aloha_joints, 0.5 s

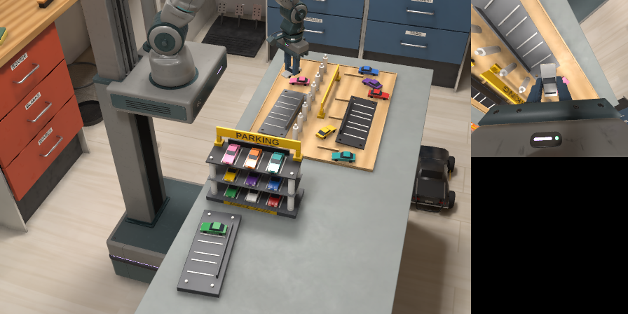R joints -14 30 19 125 -21 28 -8, 411 204 933, 0 0 -100, -84 55 0, 28. Torso joints 589. Base. Camera 801 -1412 2041, -26 69 -67, 95 32 -4
[-0.246, 0.528, 0.331, 2.178, -0.359, 0.487, -0.135, 0.25, 0.589, 0.000, 0.000, 0.000]

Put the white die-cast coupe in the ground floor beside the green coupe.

[0.147, 0.315, 0.364, 2.335, -0.228, 0.523, -0.422, 0.17, 0.589, 0.000, 0.000, 0.000]
